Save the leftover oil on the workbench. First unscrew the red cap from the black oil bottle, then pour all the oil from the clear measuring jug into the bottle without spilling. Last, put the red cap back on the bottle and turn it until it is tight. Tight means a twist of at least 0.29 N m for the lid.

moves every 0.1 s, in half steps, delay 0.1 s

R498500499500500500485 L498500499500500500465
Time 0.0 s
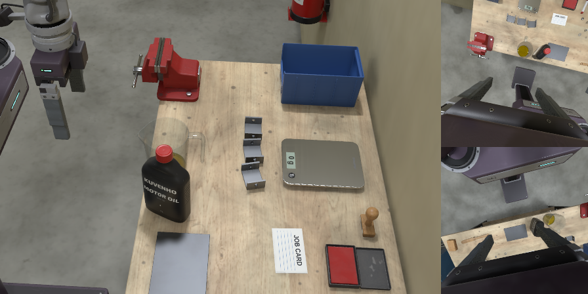C547 R439666429500600500504500600110e380591407 L438648510500600500496500400110e376590497

R503510490495494496500 L505506491500506500500
R511526478488486490500 L512518481500516500500
R520548462479474485500 L522534467500532500500
R528566448470462481500 L534548456500548500500
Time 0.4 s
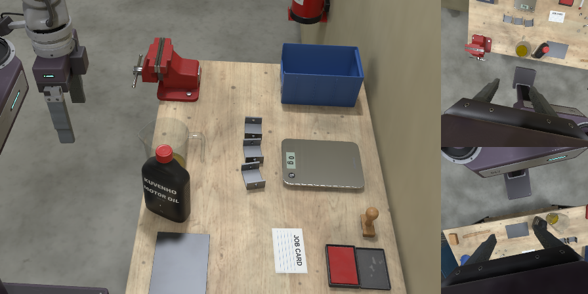C547 R441672425506599492494509599095e379591407 L440652507500600500483500401075e378590497

R537574438465450479500 L538554451500560500500
R542576435461442482500 L538554451498566499500
R541576439460440488500 L535550454499570498500
R541576448459440492500 L532548457499570498500
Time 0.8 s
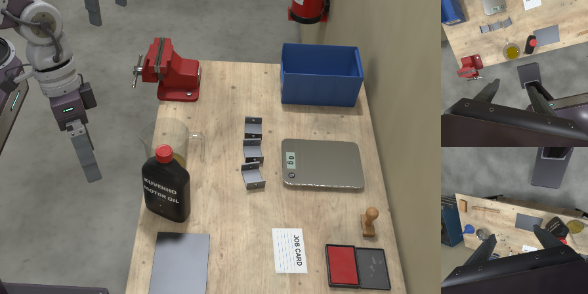C547 R450688412525593472459537584095e383592409 L449663497500600500440500420075e385591496

R537576459457438498500 L529546461498570499500
R534578470458438502500 L528544462498570499500
R532576483457440504500 L527542464499568498500
R532574491457440504500 L525542466499568498500
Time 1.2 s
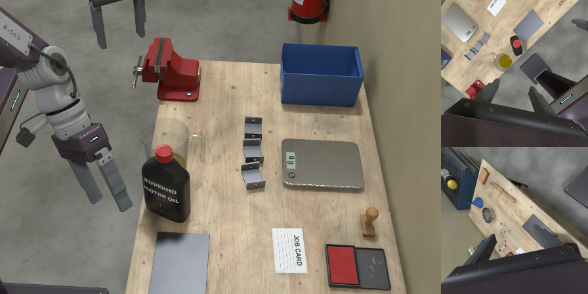C547 R458705405540582459429556543095e398597417 L455673489500600500408500460075e393593494

R534570498458438502500 L525542466498570499500
R534568504460436501500 L523542465500570500500
R534566510463434497500 L523542465501568498500
R535566515466434496500 L523544465499568498500
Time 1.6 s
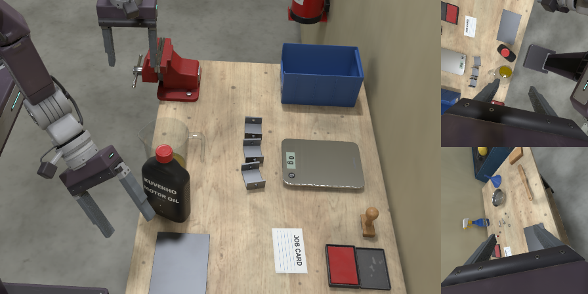C547 R466721405558570458421560489095e414611427 L461683481499600501401499511075e401596491

R531568522469432493500 L523544465499568498500
R527572529472430489500 L523546465498568499500
R516574538472432488500 L524548468498568499500
R504572549472434483500 L525550466499570498500
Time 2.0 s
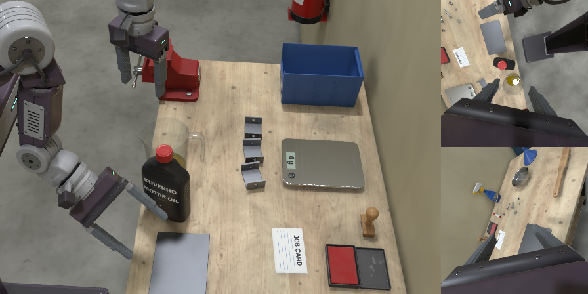C547 R471736411578558478442555441095e429634431 L466694474499600500419499558075e409601488

R494562563470438481500 L525554464499570498500
R485552571471444479500 L524560463499568498500
R485538564476456482500 L520564466498562499500
R487524550483470487500 L519564472500556500500
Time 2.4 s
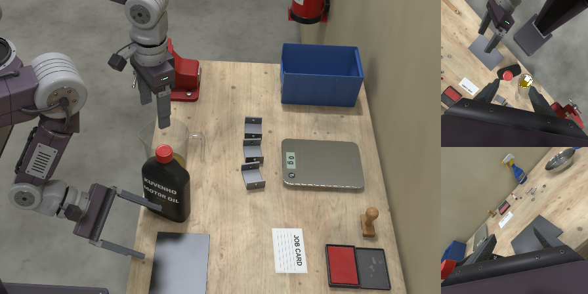C547 R470748424589545500477545414095e432660437 L472707467499600500457500590075e419608483

R493512531490484491500 L515556479499544498500
R496504513 L508544488499528498500
L502526494499514498500
R496498499500498500500 L499510498
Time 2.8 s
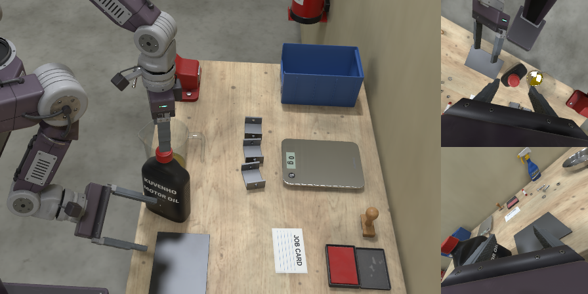C547 R469750428591542504485542410095e431664439 L474717464500600500480500598075e424614480

hold
L498498501500500500500
hold
L498498499
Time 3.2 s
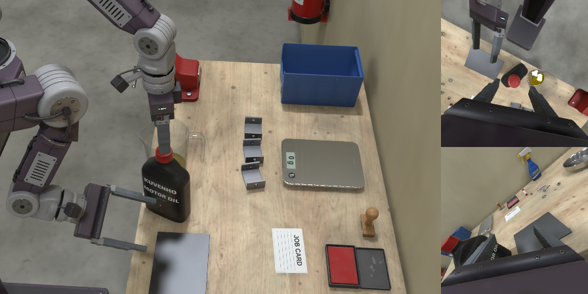C547 R469750428591542505486542410095e431664439 L474717464500600500480500598075e424614480

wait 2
R498498501 L496496499
hold
L496496499
hold
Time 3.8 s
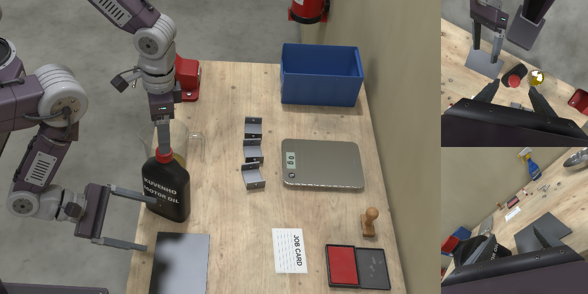C547 R469750428591542505486542410095e431664439 L474717464500600500480500598075e423613480

hold
L498512499
L498526499
L498534499
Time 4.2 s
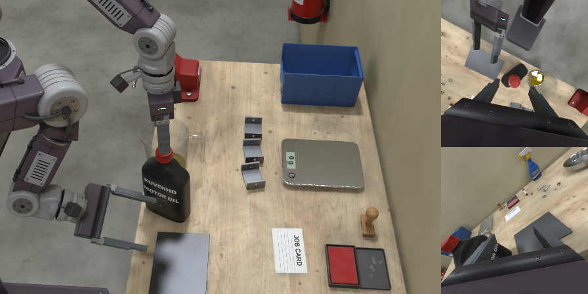C547 R469750428591542505486542410095e431664439 L474718463500600500480500598075e424615480

L500538500
L500538500
L498536499
L498532501
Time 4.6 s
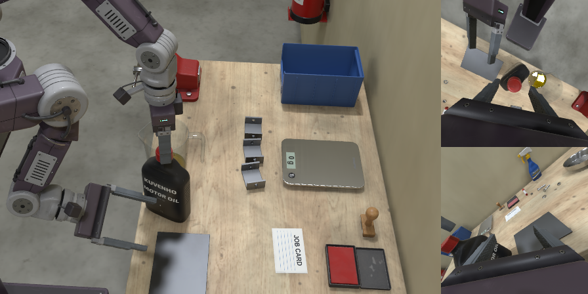C547 R469750428591542505486542410095e431664439 L475727463500600500480500598075e428619479

L498526501500500500460
L498514499501500498460
L498502499501500498460
hold
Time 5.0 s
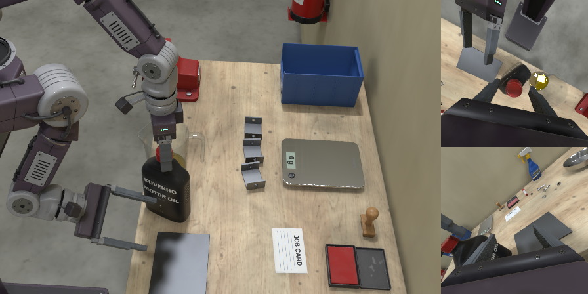C547 R469750428591542505486542410095e431664439 L475732464500600500480500598060e429621478

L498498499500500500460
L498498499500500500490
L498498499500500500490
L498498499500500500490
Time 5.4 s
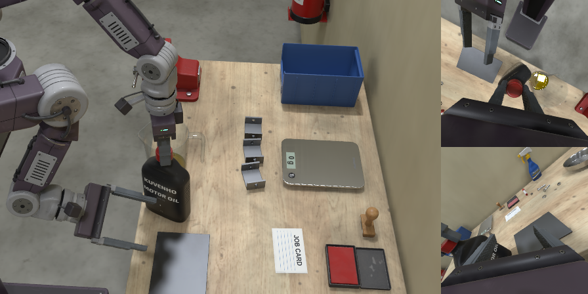C547 R469750428591542505486542410095e431664439 L475732464500600500480500598039e429621478

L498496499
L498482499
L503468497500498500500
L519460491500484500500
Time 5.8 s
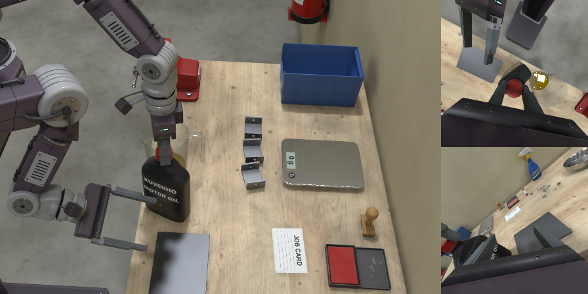C547 R469750428591542505486542410095e431664439 L475730464500600500480500598039e428620478

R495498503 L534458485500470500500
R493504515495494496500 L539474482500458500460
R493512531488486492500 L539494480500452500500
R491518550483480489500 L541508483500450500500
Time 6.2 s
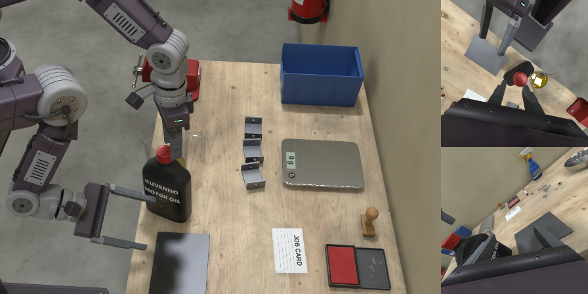C547 R468750430591540507490539409095e429667442 L482723461500600500457500590041e431624477

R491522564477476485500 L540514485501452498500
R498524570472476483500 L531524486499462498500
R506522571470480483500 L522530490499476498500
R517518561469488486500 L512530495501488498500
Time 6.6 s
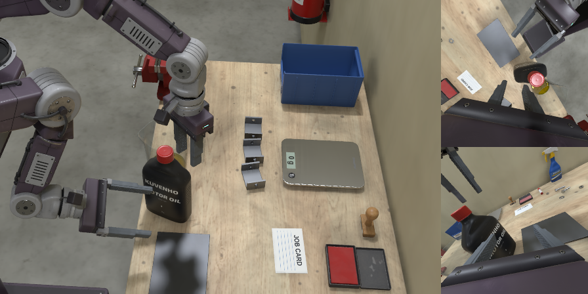C547 R468755444594532515509522403095e421676450 L490727457500600500431500573040e436634475

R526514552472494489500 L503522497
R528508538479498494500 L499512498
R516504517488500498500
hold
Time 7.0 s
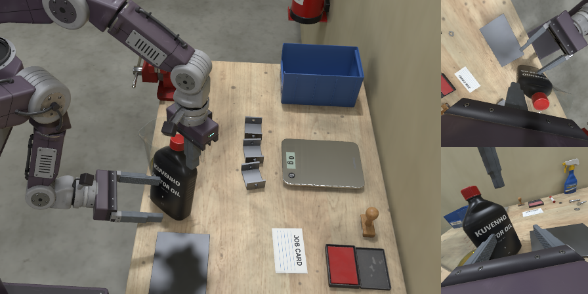C547 R473758454595527513513503401095e417677454 L491732457500600501429500570000e436637475

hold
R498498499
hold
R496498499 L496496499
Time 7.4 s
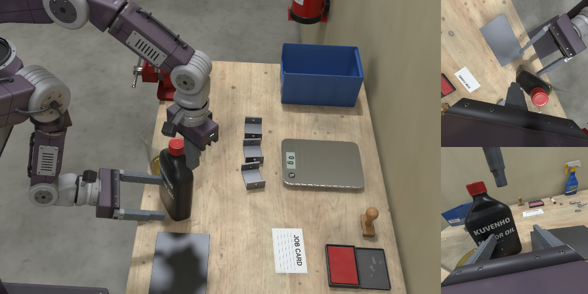C547 R473758454595528513513502401095e417677454 L491732457500600500429500570000e436636475

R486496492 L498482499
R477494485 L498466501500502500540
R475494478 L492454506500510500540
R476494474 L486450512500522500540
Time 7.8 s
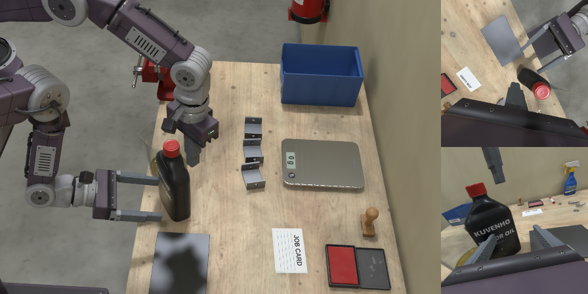C547 R471758452595528513513502401095e416677455 L491727457500600500430500571003e435632476

R479494473 L478458525500538500540
R484496476 L470472537500548500535
R491498487 L466484542500550500500
L467494540499546502500
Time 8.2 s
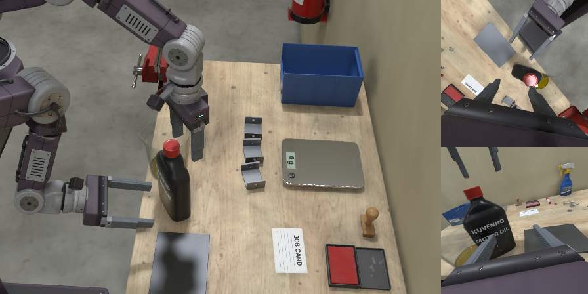C547 R467757447595528513513502401095e417678454 L487720463501600500453500589075e430622480

L474502532499536502500
L481506521502522501500
L489504509502510501500
hold
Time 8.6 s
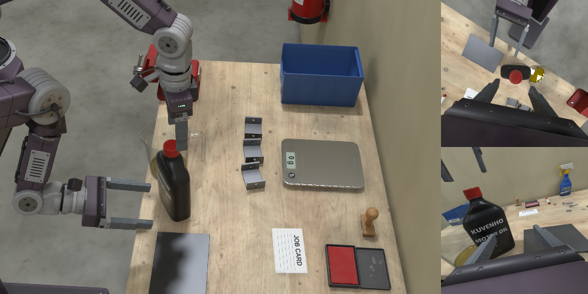C547 R467757447595528513513502401095e417678454 L482720470500600500475500597075e429619482

hold
hold
L494500498
L487510494
